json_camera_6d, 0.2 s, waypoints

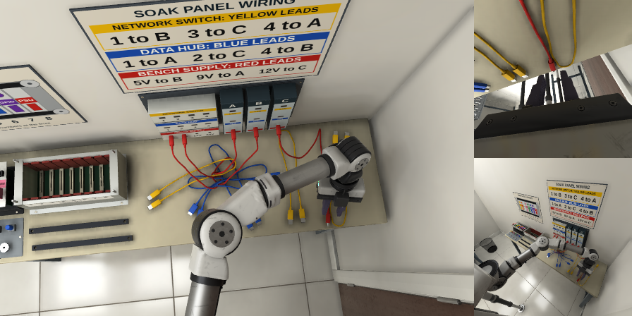R 256 141 1136, -4 67 74, 100 8 -2, 29. Base. Camera 1189, 0 -25 -97
{"arm": {"position": [0.256, 0.141, 1.136], "rotation": [0.076, -0.738, 0.671, 0.996, 0.085, -0.019], "gripper": 0.029}, "base": [0.000, 0.000, 0.000]}

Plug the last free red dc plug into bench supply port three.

{"arm": {"position": [0.255, 0.146, 1.145], "rotation": [0.076, -0.729, 0.680, 0.996, 0.085, -0.020], "gripper": 0.029}, "base": [0.000, 0.000, 0.000]}
